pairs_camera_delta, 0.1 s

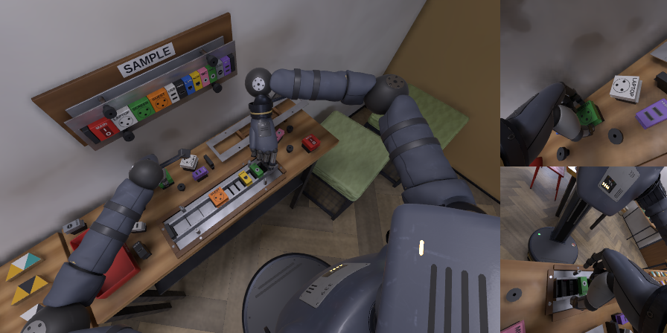R 54 -32 716, 1 48 88, 13 87 -47, 44, tips 15 6 124, 15 87 125, 6 44 73, -10 41 62, -22 40 57. L -284 33 751, 1 48 88, 58 71 -40, 25, tips 15 -18 124, 15 -73 125, 6 -43 73, -10 -40 64, -21 -40 58. Base. Camera 711, -2 -48 -88

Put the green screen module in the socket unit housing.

R: position x=+28 y=-43 z=+23 rotation rx=+0.1 ry=+9.8 rz=+16.9 grip=-1 thumb thumb_x=+0 thumb_y=+0 thumb_z=+0 index index_x=+0 index_y=+0 index_z=+0 middle middle_x=+0 middle_y=+0 middle_z=+1 ring ring_x=+0 ring_y=+0 ring_z=+2 little little_x=+1 little_y=+0 little_z=+1 | L: position x=-1 y=-6 z=-13 grip=-15 thumb thumb_x=+2 thumb_y=-21 thumb_z=-4 index index_x=+3 index_y=+20 index_z=-5 middle middle_x=+0 middle_y=+0 middle_z=-3 ring ring_x=+0 ring_y=+0 ring_z=-3 little little_x=+1 little_y=+0 little_z=-3 | base forward=+0 left=+0 turn_left=+0.0
